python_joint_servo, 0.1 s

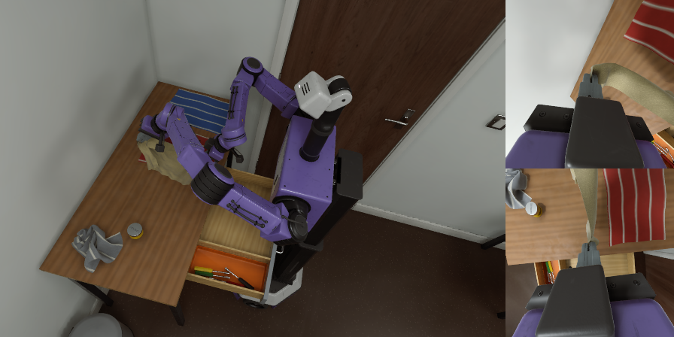R joints 104 28 88 127 38 109 -118, 417 -19 391, 50 2 -86, 4 -100 0, 2. L joints 127 6 55 79 -68 -64 14, 656 0 452, 64 0 -76, -74 -25 -62, 2. Torso joints 829. Base. Camera 215 655 1365, 1 -58 -82, -97 -21 14
right.servo_j([1.815, 0.497, 1.534, 2.221, 0.656, 1.901, -2.057])
right.gripper.move(0.002)
left.servo_j([2.218, 0.106, 0.961, 1.370, -1.190, -1.120, 0.239])
left.gripper.move(0.002)
torso.move(0.829)
base.move(0.000, 0.000, 0.000)

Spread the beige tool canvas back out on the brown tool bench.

right.servo_j([1.835, 0.528, 1.584, 2.207, 0.761, 1.939, -2.108])
right.gripper.move(0.003)
left.servo_j([2.174, 0.061, 0.959, 1.318, -1.230, -1.104, 0.131])
left.gripper.move(0.003)
